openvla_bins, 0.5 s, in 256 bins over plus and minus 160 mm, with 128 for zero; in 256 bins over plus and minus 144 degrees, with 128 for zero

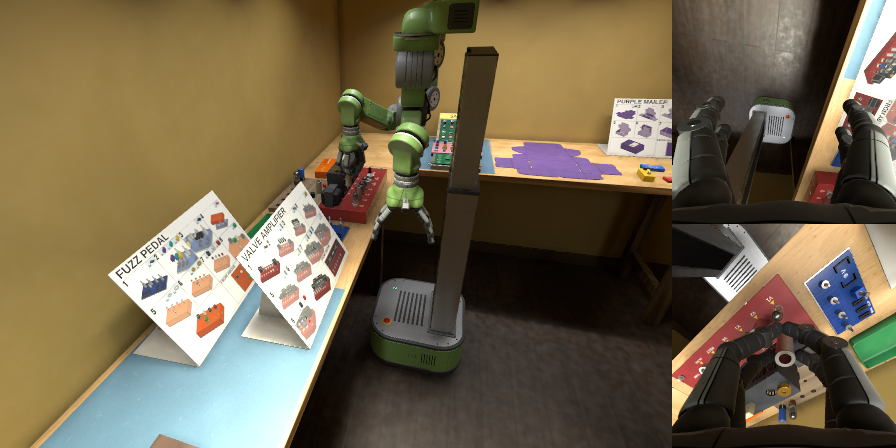R 59 -194 1323, 3 85 52, -82 32 -47, 0, tips 19 -8 146, 18 5 146, -18 20 146, -18 -18 147. L 180 27 947, 4 86 51, -98 -6 18, 126, tips 18 74 147, 18 -74 147, -18 -74 147, -18 74 147. Base. Camera 722, -4 -86 -51

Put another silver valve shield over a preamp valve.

142 142 128 128 129 128 0 128 128 128 128 128 128 128 128 128 128 128 128 128 128 128 128 128 128 255 128 128 128 128 128 128 128 128 128 128 128 128 128 128 128
